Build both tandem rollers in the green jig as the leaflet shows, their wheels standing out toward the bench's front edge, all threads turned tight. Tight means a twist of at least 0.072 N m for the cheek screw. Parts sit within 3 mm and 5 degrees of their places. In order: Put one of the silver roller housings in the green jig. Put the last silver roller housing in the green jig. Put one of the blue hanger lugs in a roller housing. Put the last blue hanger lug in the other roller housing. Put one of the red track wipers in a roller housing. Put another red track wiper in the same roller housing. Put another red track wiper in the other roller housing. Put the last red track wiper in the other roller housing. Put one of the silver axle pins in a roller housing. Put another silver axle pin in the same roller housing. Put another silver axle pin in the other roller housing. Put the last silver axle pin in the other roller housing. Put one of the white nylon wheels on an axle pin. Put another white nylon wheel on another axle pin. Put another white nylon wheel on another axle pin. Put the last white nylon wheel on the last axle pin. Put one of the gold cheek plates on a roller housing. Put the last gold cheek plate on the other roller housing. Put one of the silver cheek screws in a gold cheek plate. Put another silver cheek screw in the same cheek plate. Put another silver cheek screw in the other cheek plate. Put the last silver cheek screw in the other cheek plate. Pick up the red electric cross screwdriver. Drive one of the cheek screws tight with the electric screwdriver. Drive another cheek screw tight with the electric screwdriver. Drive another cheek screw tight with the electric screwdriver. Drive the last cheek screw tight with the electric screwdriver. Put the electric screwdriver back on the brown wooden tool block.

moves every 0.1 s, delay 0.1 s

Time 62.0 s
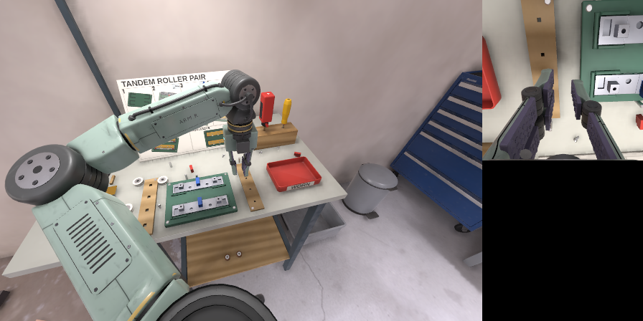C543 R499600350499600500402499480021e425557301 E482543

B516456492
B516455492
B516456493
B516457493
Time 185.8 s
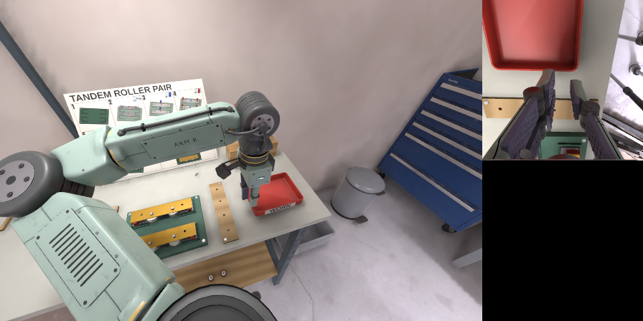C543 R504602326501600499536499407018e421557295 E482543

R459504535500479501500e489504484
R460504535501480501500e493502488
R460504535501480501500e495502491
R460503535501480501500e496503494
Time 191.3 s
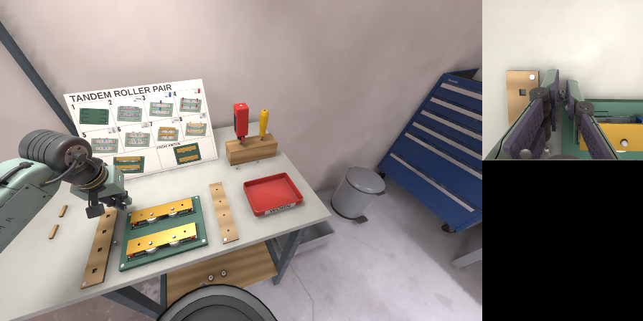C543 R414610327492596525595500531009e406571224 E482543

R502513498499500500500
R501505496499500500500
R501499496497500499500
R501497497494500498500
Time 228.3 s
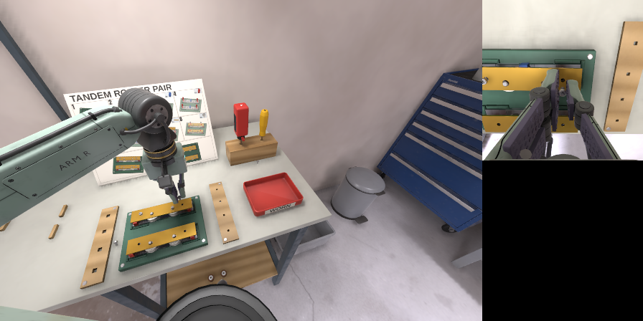C543 R456600327500600500595500530008e408551251 E482543

R500505500
R500509500
R500512500
R500512500
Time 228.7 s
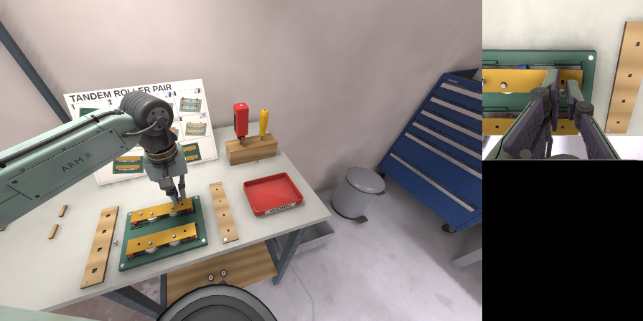C543 R456603327500600500595500530008e408553251 E482543

R500510500
R500507500
hold
R500501501
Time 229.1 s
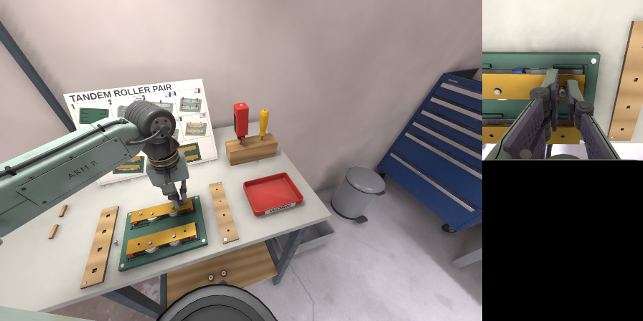C543 R456607327500600500595500530008e407555251 E482543

R500502501
R500503500
hold
hold
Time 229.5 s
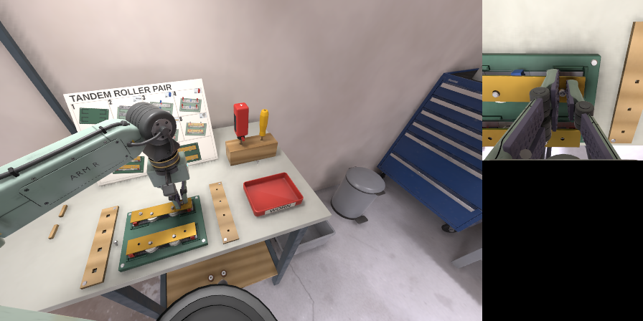C543 R456608327500600500595500530008e407555252 E482543

R500500500
hold
R500500500500500500510
R500500500500499500507
hold
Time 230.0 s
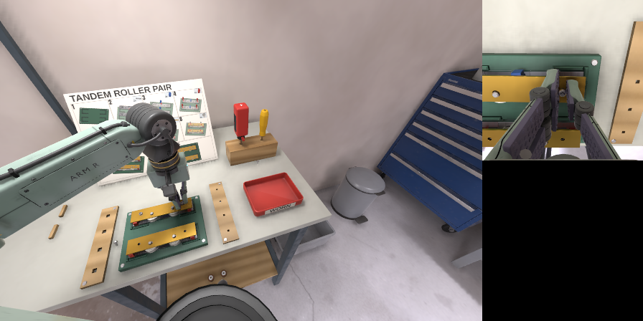C543 R456608327500600500595500530010e407555252 E482543

hold
R500499500
R500493500
R500488500500501500523
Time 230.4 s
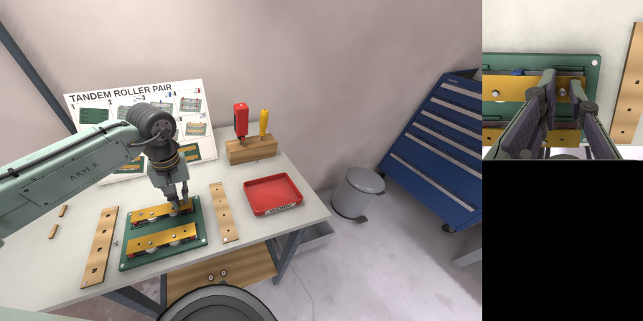C543 R456607327500600500595500531015e407555251 E482543

R500490501
hold
hold
hold
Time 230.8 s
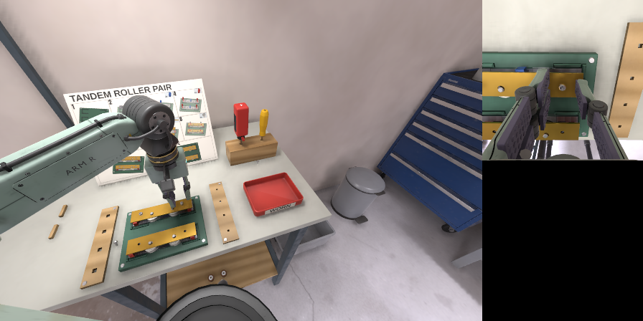C543 R456604327500600500595500530035e407554252 E482543

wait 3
R499500500
hold
hold
R500502500
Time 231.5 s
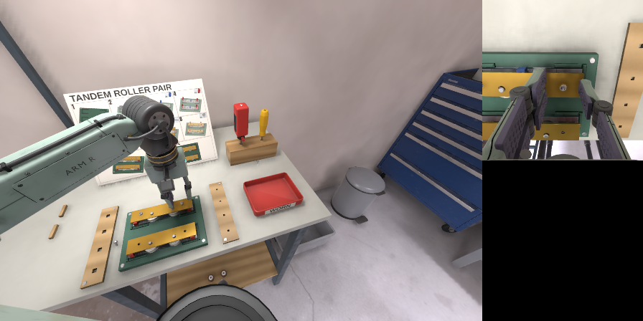C543 R456604327500600500595500530038e407554252 E482543

R500504500
R500505500e501498500
R500505500
R500504500
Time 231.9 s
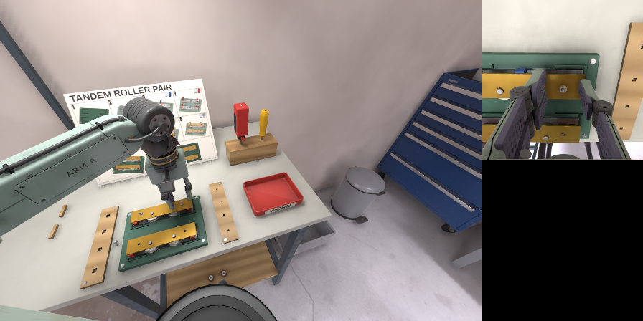C543 R456605327500600500595500530038e407554252 E482543

R500504501
hold
hold
hold
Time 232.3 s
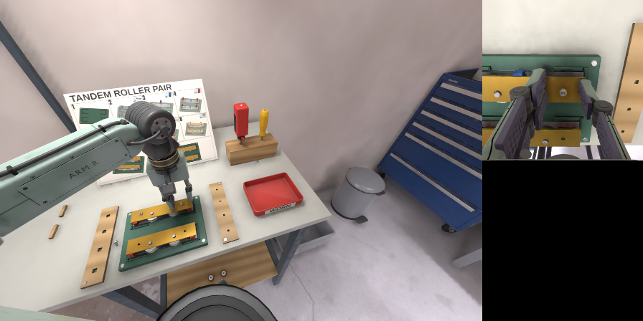C543 R456607327500600500595500530038e407554252 E482543

R508493507500499500500
R518488515501498501500
R530491525502497502500
R538499533503497503540e515483548
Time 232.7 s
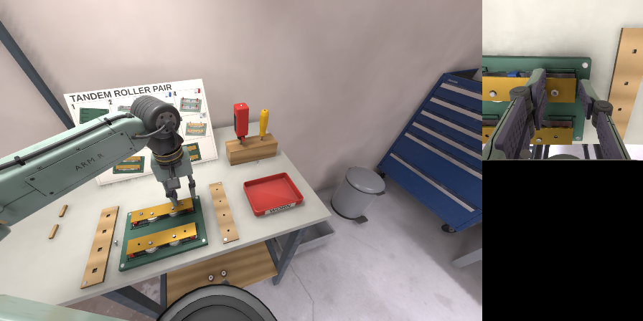C543 R461604332499600501595501532038e409551261 E482543

R542502537503496503540e517493556
R543503537503496503540e518504558
R544503537504496502540
R543503537504496502534
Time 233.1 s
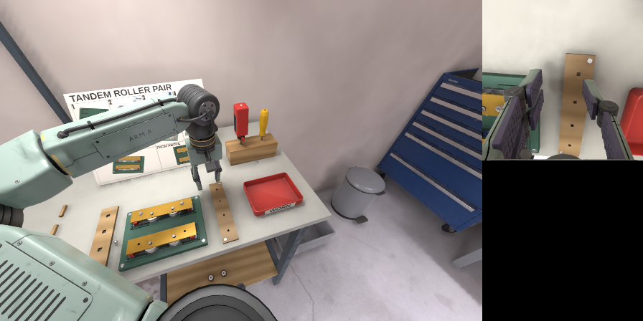C543 R476604345495600504593503537051e415549279 E482543

R542502537504496503500
R542502537504497503500e532507549
R543503537504497502500e535510547
R541504536504496502500
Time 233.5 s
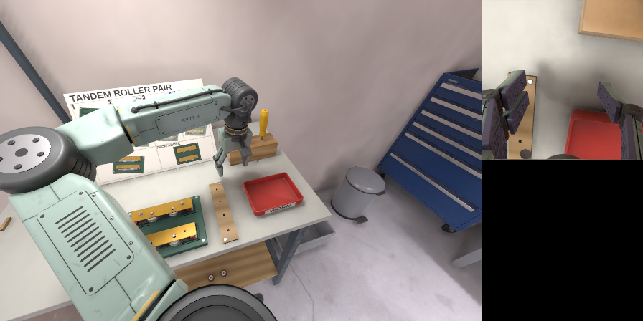C543 R495605361490599508591505542085e429549301 E482543

R533508530504497502500
R524511521503498501500
R512509511
R503504504
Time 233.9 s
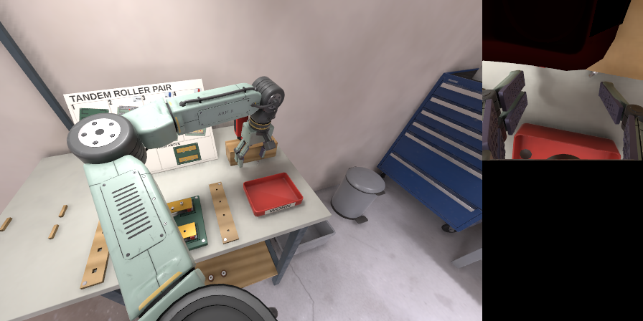C543 R510609373487598512588506547085e444552316 E482543

hold
hold
R499505500501500500500
R499510500501501500500
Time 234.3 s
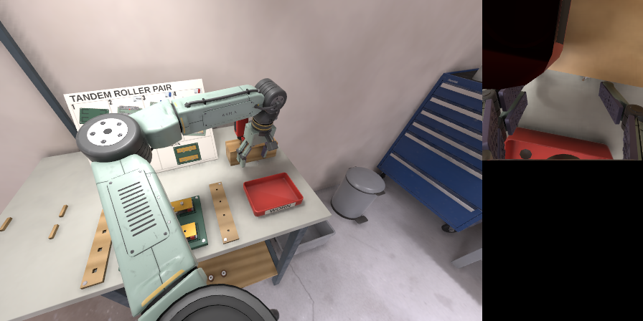C543 R510610374487598512588506547085e443552316 E482543

R499512501
R499512502
R499512501e498503500
R497511501e497503499
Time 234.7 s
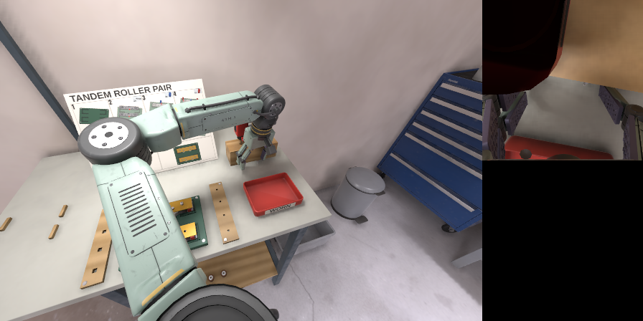C543 R510614374487598513589505546085e442554316 E482543

R491506498501498500500e493501495
R486503494500497500500e489500491
R482500492500496500500e487498489
R482500492500495500500e486499488
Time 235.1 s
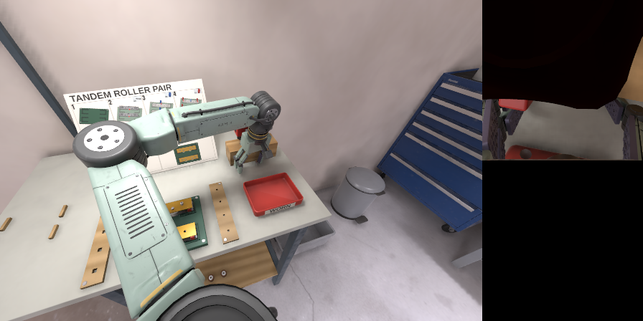C543 R506617373487598513587505548085e438555313 E482543

R483500491500492500500e488498489
R485500490500489500500e490498490
R485500489500486500500e491496490
R486500488499485500500
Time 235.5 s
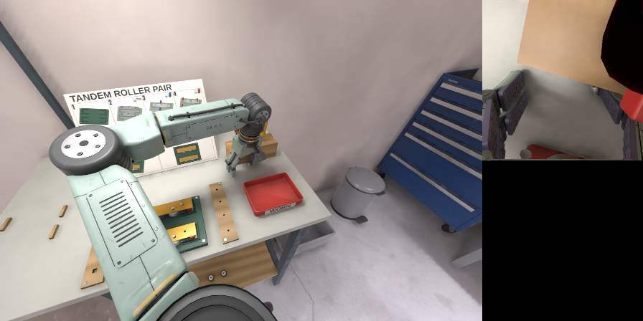C543 R500617370486598512582505557085e435554310 E482543

R488500485499482500500
R492500483500478499500
R494500482500475500500e496494493
R495500482499475500500e498490493
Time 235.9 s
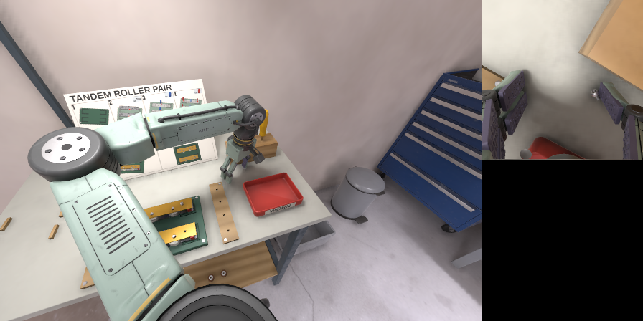C543 R495617364484598508564504577085e431553306 E482543

R496500483500479500500e497492493
R496500483500483500500
R496500485499487500500
R497500486499490500500
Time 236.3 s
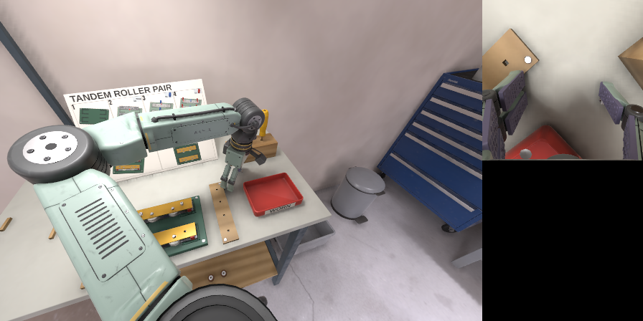C543 R492617355482598502534504594085e429550302 E482543

R497500486500491500500
R497500487500492500500
R498500493
R500498500
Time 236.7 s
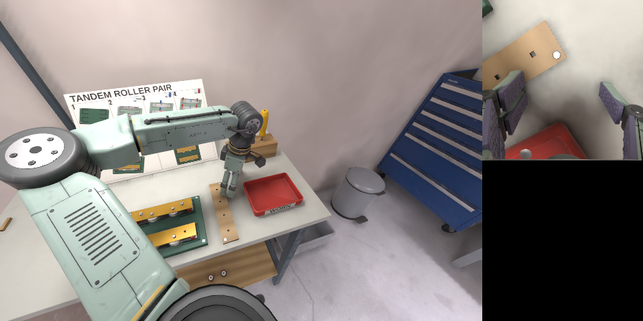C543 R491617350482598500523504597085e428549300 E482543

R501493503
R502487505500500500460
R501486510500500500460
R499488515500500500460
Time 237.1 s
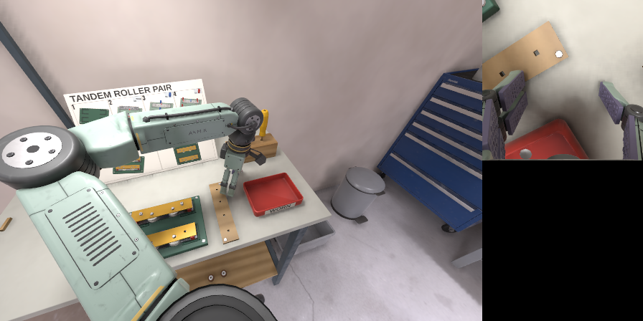C543 R491615351482598499522505597083e428548300 E482543

R498491518500500500460
R498492517500500500460e507497506
R499495511500500500466e505496503
hold
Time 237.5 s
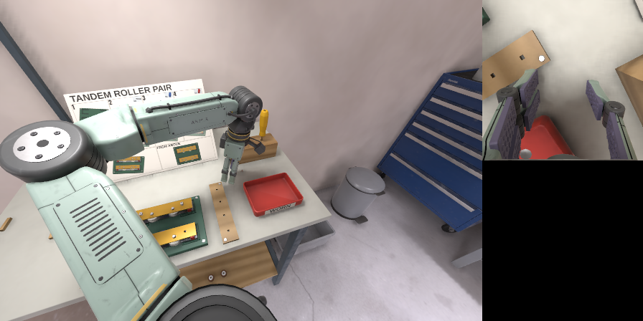C543 R491610358483598499522505597051e431547302 E482543

hold
hold
R501493501499507500500
R503487502498515499500
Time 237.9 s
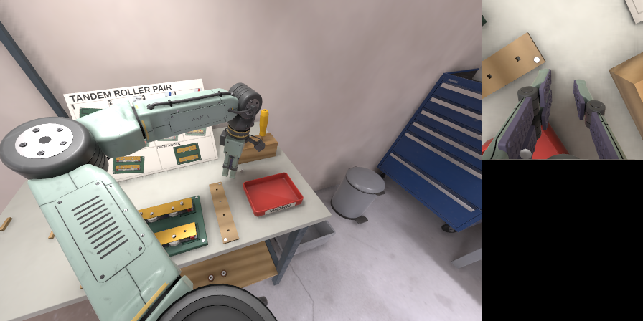C543 R491609359483598499522505597026e431546302 E482543

R506490504496527497500
R508497505494537495492e498513505
R508501507494543495500e498516506
R509501506495544495500e498516506
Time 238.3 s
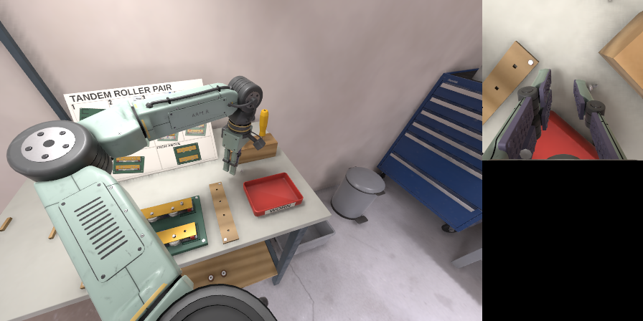C543 R493606360486599499555508583026e431549304 E482543

R509501506496544495500e498517506
R509501506497543495500e499516506
R509501506498544495500e499518506
R508502506499542495500e499517505
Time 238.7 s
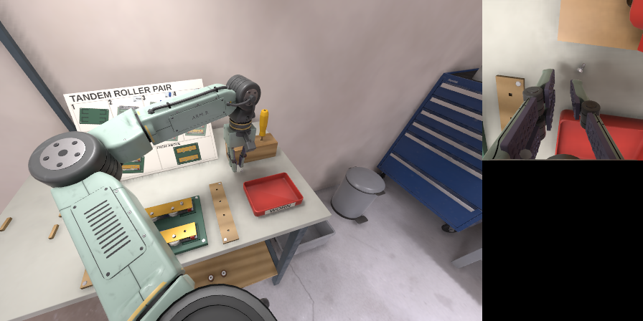C543 R497606363495600500597505525018e431558307 E482543

R506507505500533496500e500513504
R505510503500523498500e499513503
R503508501500512499500e500507502
Re500503501
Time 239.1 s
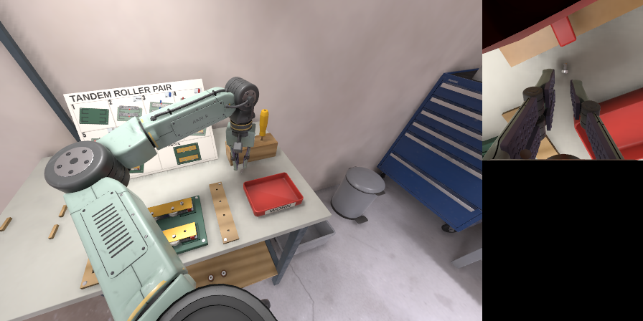C543 R500609365499600501599501484018e431562308 E482543

hold
hold
R500508500500499500500
R500515500499498500500
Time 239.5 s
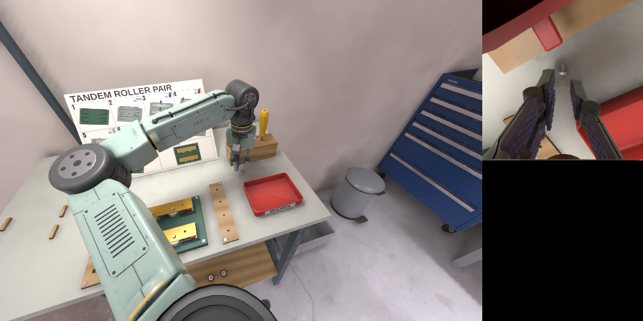C543 R500610365500600501598500480018e430563309 E482543

R500518500
R500516500
R500510499
hold
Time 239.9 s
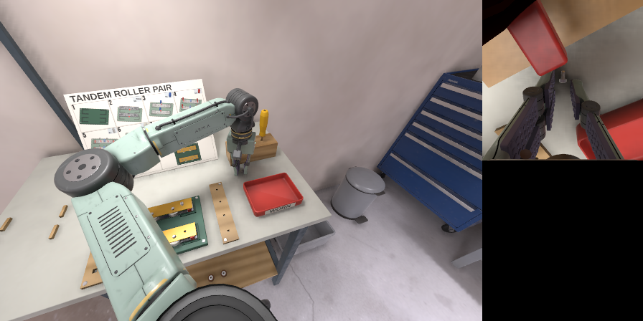C543 R500616365500600500598500482018e430567309 E482543

hold
R500500500500500500490
hold
hold
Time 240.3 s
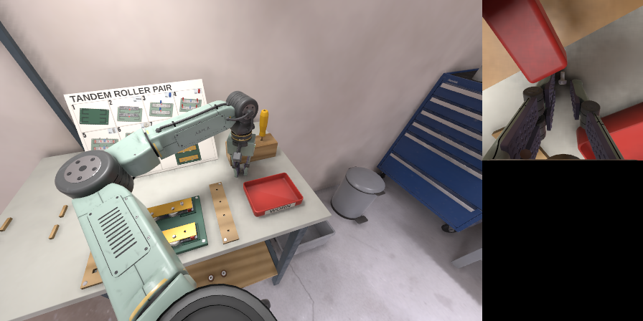C543 R500617365500600500598500482016e430567309 E482543

hold
R500500500500500500497
hold
hold
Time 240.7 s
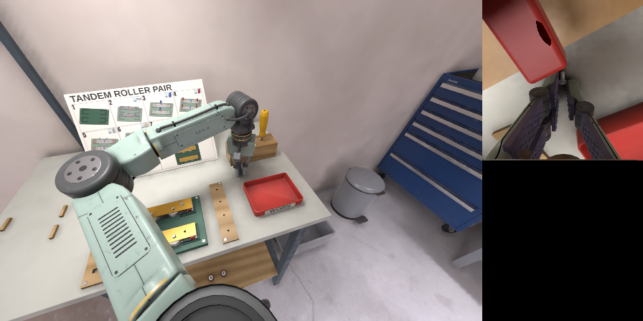C543 R500617365500600500598500482009e430568309 E482543

R499489500501503500500
R496479498501508500500e499488496
R491480494502519501500e494490491
R486488491502530502500e488499487
